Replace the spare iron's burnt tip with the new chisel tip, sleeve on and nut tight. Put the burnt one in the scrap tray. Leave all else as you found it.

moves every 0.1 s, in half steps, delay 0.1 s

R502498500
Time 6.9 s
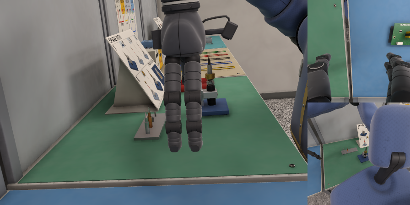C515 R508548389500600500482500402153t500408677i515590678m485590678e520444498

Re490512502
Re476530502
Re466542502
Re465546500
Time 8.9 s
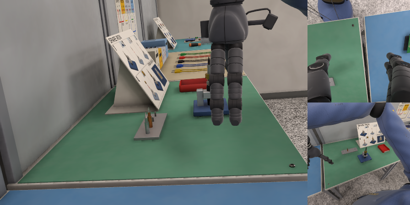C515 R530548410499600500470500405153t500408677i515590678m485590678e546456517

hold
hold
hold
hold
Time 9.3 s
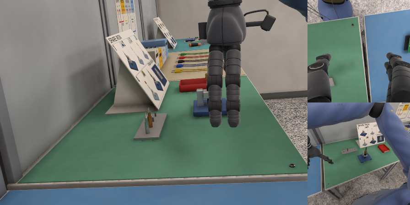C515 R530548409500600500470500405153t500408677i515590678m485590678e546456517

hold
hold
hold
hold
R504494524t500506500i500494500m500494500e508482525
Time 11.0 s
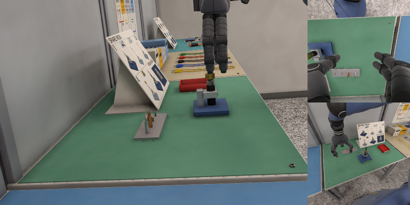C515 R533535462499600499479499402092t500437677i515551678m485551678e571430566

R505476599502496500500t500510500i500488500m500488500e571468573
R507478598502496500500t500510500i500488500m500488500e575470568
R507480600502494500500t500511500i500488500m500488500e565484572
R505486603t500512500i500495500m500495500e552500576
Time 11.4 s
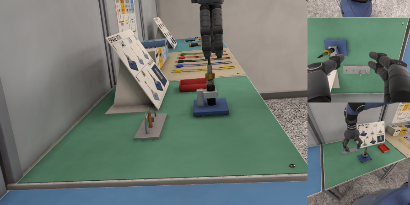C515 R534530484499600499482499402066t500449677i515537678m485537678e585425583

R503492603502496500500t500512500i500495500m500495500e549506575
R504496597502496500500t500512500i500497500m500497500e549510571
R507500588502496500500t500504500i500499500m500499500e543512564
R506502570502496500500t500506499i500494499m500494499e533512549
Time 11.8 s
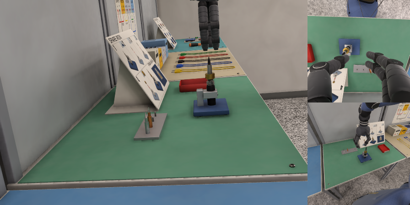C515 R536529506500600499485499401044t500463677i515529678m485529678e596427600

R504504548t500504500i500499500m500499500e522508533
R502504522t500505500
Rt500505499i500497499m500497499
Rt500512496i500490497m500490497
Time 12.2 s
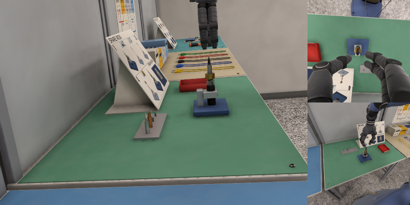C515 R536530518500600499487499401036t500469677i515527678m485527678e602428608

Rt500501500i500501500m500501500
hold
Ri500506502m500506502
R502496498
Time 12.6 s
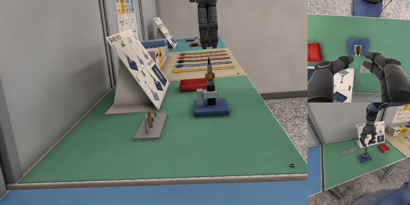C515 R536530518500600500487500401029t500474676i515525677m485525677e602428607

R503494495
hold
hold
hold
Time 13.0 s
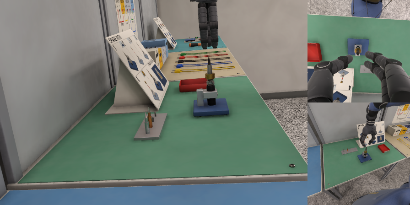C515 R537529517500600500487500401033t500472676i515527678m485527678e602428607

R497518505
R491536510
R493552507500498502500
R498558500e476524512
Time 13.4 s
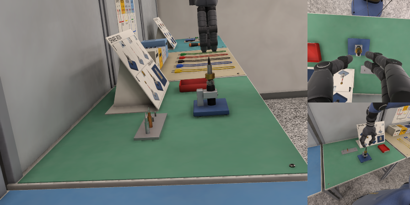C515 R536533519500600500487500401033t500472676i515527678m485527678e600430608

R504560497502500502500
R504558497
R502556498
R502548498
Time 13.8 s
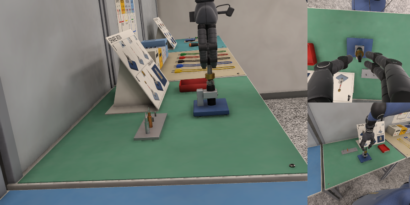C515 R535546519499600501488501401033t500472676i515527678m485527678e594435610

R502536498
R504526497e491514506
R502514498
hold
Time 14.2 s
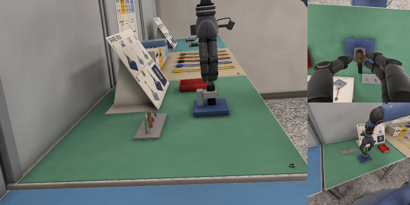C515 R536555519499600501487501401033t500472676i515527678m485527678e589439611

hold
R502496498500498500500t500504500i500496500m500496500
R501494496i500495500m500495500
R501494496500496500500t500504500i500495500m500495500
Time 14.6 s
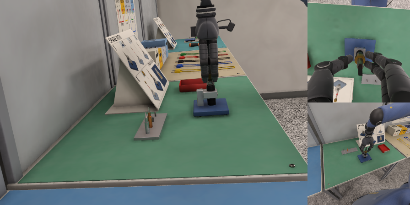C515 R536556519499600501488501401030t500473676i515526678m485526678e589439611

R503494495t500504500i500495500m500495500
R504494497500498500500t500504500i500495500m500495500
R502494498498494500500t500501500i500495500m500495500
R502496498500478500500i500499500m500499500
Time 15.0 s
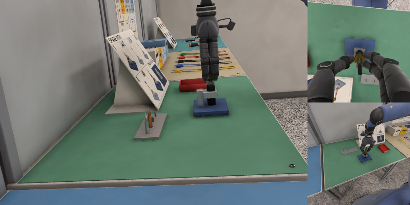C515 R536555519499600501490500400021t500477677i515521678m485521679e590439611

R502496498500460500500t500509496i500493497m500493497
R499496496500436500500t500518493i500487495m500487495e506492497
R499498496500416500500t500522491i500484493m500483493
R499496496500406502500t500522490i500484493m500483493e509488492
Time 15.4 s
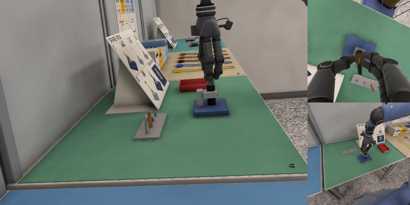C515 R536555519500600500526500404017t500479676i515518678m485518678e591438611

R499496496500400500500
R501496496500398500500t500522490i500484494m500483493e509488492
R501496494500400500500
R501496494500400502500e509486490
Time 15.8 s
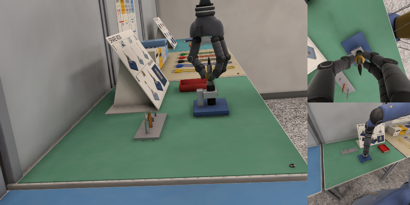C515 R535555519500600500584500446016t500480675i515518677m485518677e592435609

R501496494500400500500
R501496494500402500500e509488490
R501496494500402500500
R503496493500400502500e510486490
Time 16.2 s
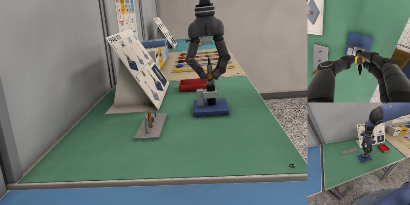C515 R535555518500600500599500515016t500480675i515518677m485518677e594432606

R503496493500400502500
R503496495500402500500e511486492
R503496495500400500500
R503496495500400500500e513488492
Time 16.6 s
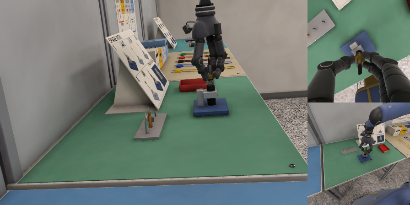C515 R535555518500600500563499578016t500480675i515518677m485518677e596429603

R503496495500400500500
R503496495500400500500e513486492
R503496495500400500500
R505496495500400500500e513486492
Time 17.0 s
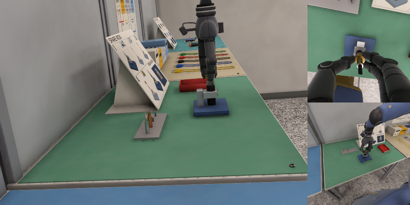C515 R536555518500600501494499600016t500480675i515518677m485518678e598426600

R504496497500402500500
R504496497500400500500e515488493
R504496497500400500500
R504496497500410498500e511488494
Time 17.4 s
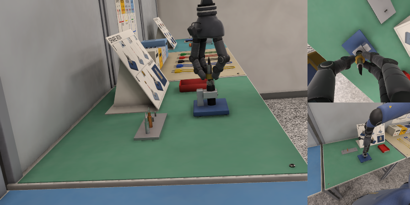C515 R536555518499600501429499570016t500480675i515518677m485519678e601423597

R504496497500422498500
R502496498500452500500
hold
hold
